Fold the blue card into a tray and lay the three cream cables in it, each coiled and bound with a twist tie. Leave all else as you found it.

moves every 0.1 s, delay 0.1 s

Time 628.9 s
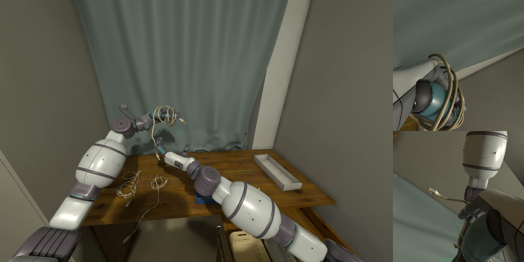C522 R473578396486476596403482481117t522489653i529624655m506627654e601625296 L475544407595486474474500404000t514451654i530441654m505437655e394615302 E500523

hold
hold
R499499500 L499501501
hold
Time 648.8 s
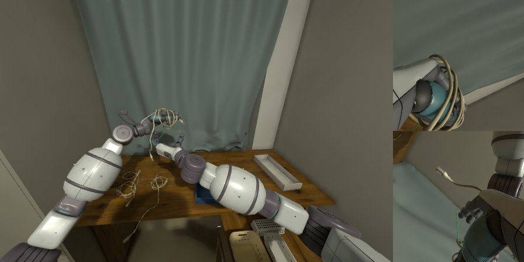C522 R464571405494476597400498494116t521490653i530626655m505626654e595608312 L474546410599486502502500400000t514451654i530441654m505437655e385619293 E500523

R498496517
R498495516
R499497510
hold
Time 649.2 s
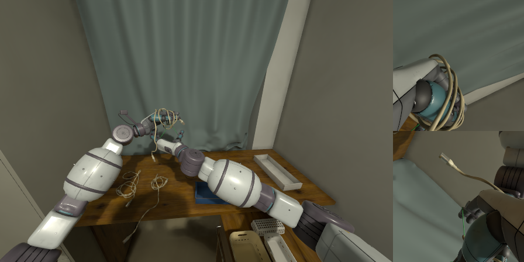C522 R463569413494476597400498494116t521490653i530626655m505626654e593606314 L474547410599486502502500400000t514451654i530441654m505437655e385619293 E500523

R500500500
Rt500502500i500498500m500498500
Rt500506500i500495500m500495500
Rt500509500i500492500m500491500
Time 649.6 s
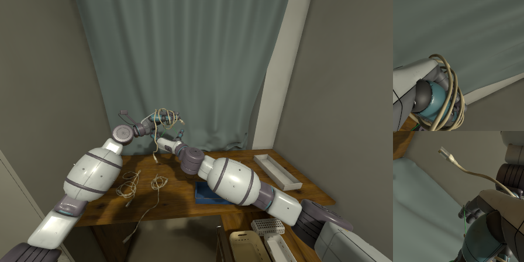C522 R463569414494476597400498494115t521490653i530625655m505625654e592605315 L474547410599486502502500400000t514451654i530441654m505437655e385619293 E500523

Rt500510500i500491500m500490500
Rt500511500i500490500m500489500
Rt500511500i500490500m500489500
Rt500506500i500490500m500495500
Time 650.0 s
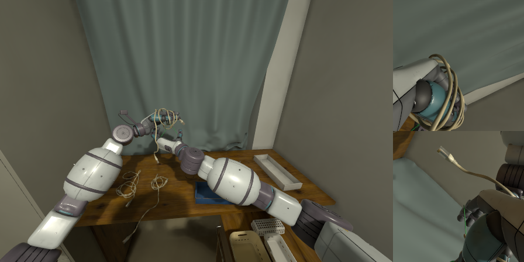C522 R463569414494476597400498493092t521502653i530615655m506614654e592605315 L474547409599486502502500400000t514451654i530441654m505437655e385619293 E500523

Rt500505500i500496500m500495500
Rt500504500i500496500m500496500
Rt501510500i500495500
Rt501522498i499487499m500493499
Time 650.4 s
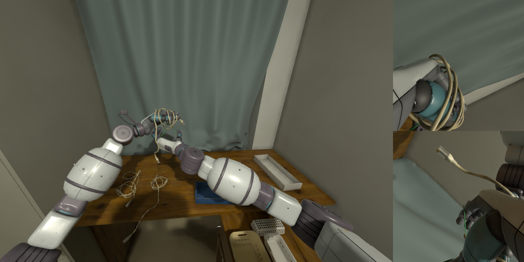C522 R463569413494476597400498493077t521509653i530606655m506607654e592605315 L474547410599486502502500400000t514451654i530441654m505437655e385619293 E500523

Rt502529496i499482498m500489498
Rt501519498m500490499
Rt500507500m500491500
R501500500t499498501i501498500m500493500
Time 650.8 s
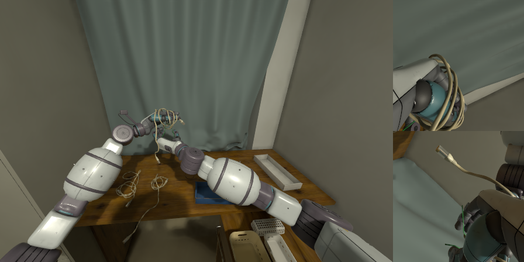C522 R463569413494476597400498493041t523533651i529591654m506597653e592605315 L474547410599486502502500400000t514451654i530441654m505437655e385619293 E500523

Rt499496501i501500501m500495501
Rt499496501m500496501
Rt499496501
Rm500498500
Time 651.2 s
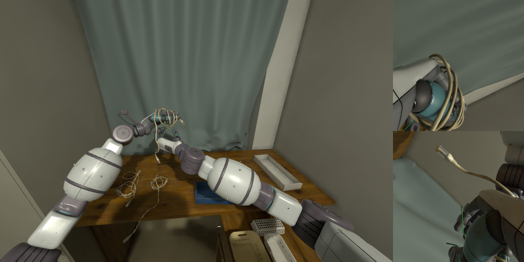C522 R464569413494476597400498493034t522533652i530587654m506589654e593605315 L474547410599486502502500400000t514451654i530441654m505437655e385619293 E500523

R501500500
hold
Rt500499500
hold
Rt500499500
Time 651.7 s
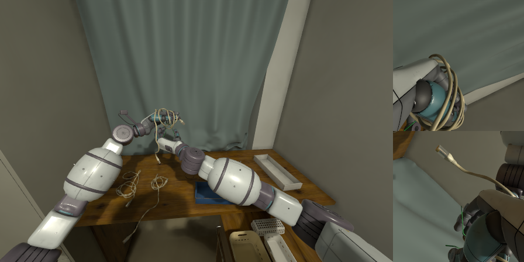C522 R464569413494476597400498493037t521530653i530587654m506588654e593605314 L474547410599486502502500400000t514451654i530441654m505437655e385619293 E500523

hold
R501500500t500499500
hold
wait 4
L502499499
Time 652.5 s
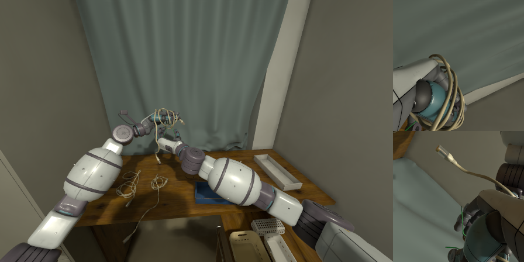C522 R464569413494476597400498493038t521529653i530587654m506588654e593605314 L474547410599486502502500400000t514451654i530441654m505437655e385619293 E500523

hold
hold
L500500500
hold
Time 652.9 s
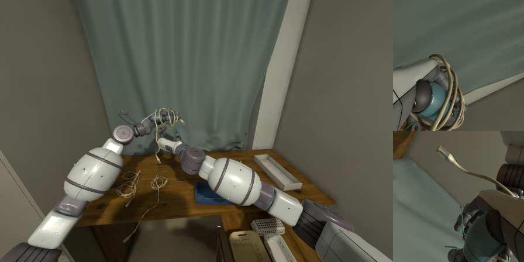C522 R464569413494476597400498493037t521529653i530587654m506587654e593605314 L474546409599486502502500400000t514451654i530441654m505437655e385619293 E500523

Rt500501500
Rt501504500i500497500m500498500
Rt501508499i500495500m500497500
hold
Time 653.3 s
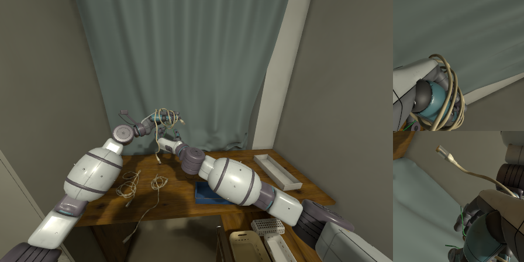C522 R464569413494476597400498493034t522532653i530586654m506586654e593605314 L474546409599486502502500400000t514451654i530441654m505437655e385619293 E500523

Rt500506499i500496499m500497499
Rt500505499i500497499m500497499
Ri500497500
Rm500498500
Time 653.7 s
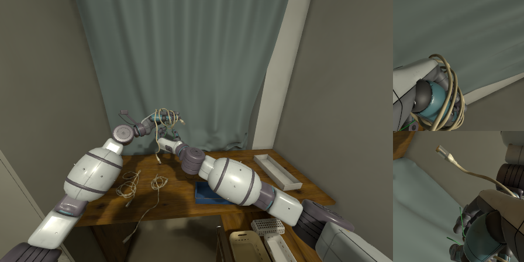C522 R464569413494476597400498493023t522539651i530581653m506583653e593605314 L474546409599486502502500400000t514451654i530441654m505437655e385619293 E500523

Rt500502500i500498500m500498500
Rm500497500
Rt500502500i500498500
Rt500502500i500498500
Rt500502500i500498500m500498500
Rt500502500i500498500m500497500
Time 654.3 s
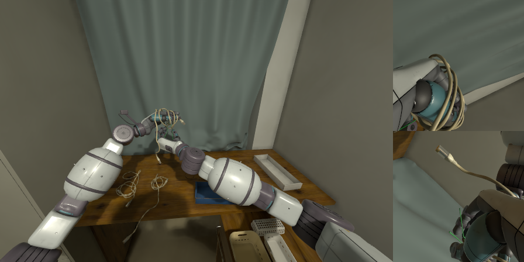C522 R464569413494476597400498493016t522542651i530577653m506580654e593605314 L474546409599486502502500400000t514451654i530441654m505437655e385619293 E500523

Rt500502500i500498500
Rt500502500i500498500m500497500
Rt500502500i500498500
Rt500502500i500498500m500497500
Rt499502500i500498500
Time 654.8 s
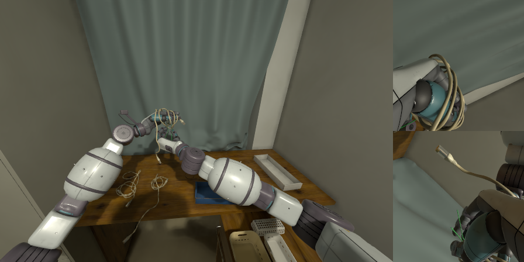C522 R464569413494476597400498493010t523545651i530574653m506577654e593605314 L474546409599486502502500400000t514451654i530441654m505437655e385619293 E500523

Rt499502499i500498499m500497499
Rt500503499i500498499
Rt500502500i500498500
Rm500498500
L500500500500499501500
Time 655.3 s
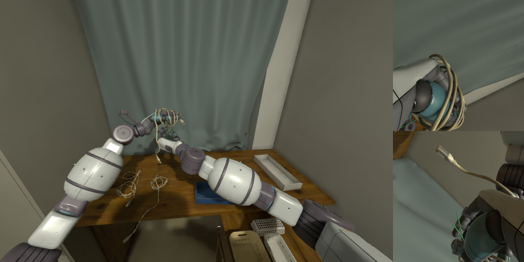C522 R464569413494476597400498493005t522548650i530572653m506575653e593605314 L474546409599486502502500400000t514451654i530441654m505437655e386619293 E500523

Rt500501500i500498500m500498500
Rt500502500m500497500
hold
Ri500498499
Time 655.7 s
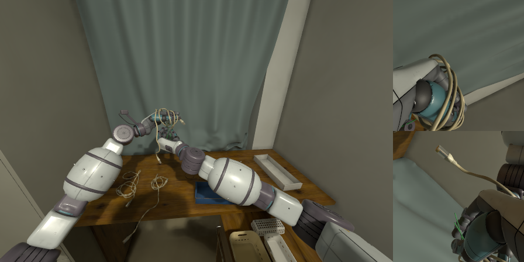C522 R464569413494476597400498493003t522549651i530570653m506574654e593605314 L474546409599486503503500400000t514451654i530441654m505437655e385619293 E500523

Rt500502499m500497499
hold
Rt500502500i500499500
R501501497
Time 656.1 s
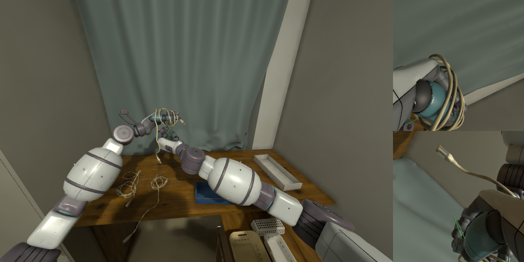C522 R464569413494476597400498493000t522551651i530568652m506571654e593605314 L474546409599486503503500400000t514451654i530441654m505437655e385619293 E500523

R501502494
R501502492i500498500
R501501492t500502500m500498500e505498499
R502501493e505498499
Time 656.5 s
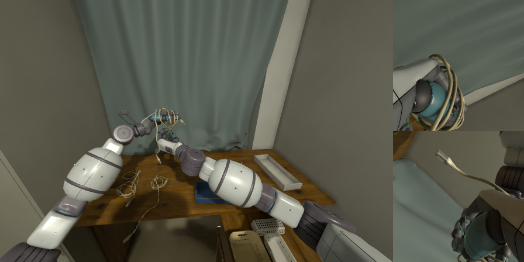C522 R464570412494476597400498493000t522551651i530568653m506570653e594606313 L474546409599486503503500400000t514451654i530441654m505437655e385619293 E500523

R502502493t500503499i500498499e504500498
R501503493i500497499m500498499e503503497
R501502492t500503499e502503497
R501502492e502503497
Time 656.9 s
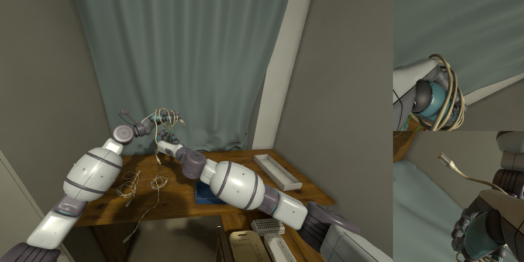C522 R465570409494476597400498494000t522552651i530568653m506569654e596606313 L474547409599486503503500400000t514451654i530441654m505437655e385619293 E500523

R501502493e502503497
R500501496e501502499
Re500501500
hold
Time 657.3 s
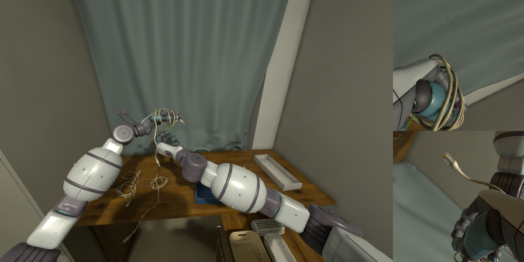C522 R465571406494476597400498494000t522552651i530567653m506568653e597607312 L474546409599486503503500400000t514451654i530441654m505437655e385619293 E500523

hold
hold
hold
hold
